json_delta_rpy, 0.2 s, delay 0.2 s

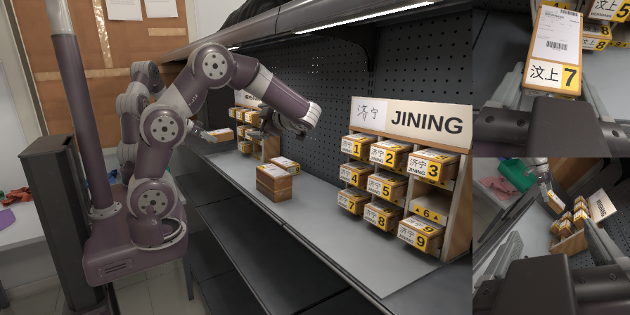R 437 -15 259, -10 98 -18, 55 20 81, 91. L 439 472 104, 84 2 -54, -3 -100 -8, 73. Base. Camera 15 -787 423, 38 87 -31, 91 -42 -6

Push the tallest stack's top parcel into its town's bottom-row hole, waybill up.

{"left": {"position": {"x": 9.9, "y": -1.4, "z": -8.4}, "rotation": {"roll": -0.3, "pitch": 0.3, "yaw": 0.1}, "grip": 0.75}}
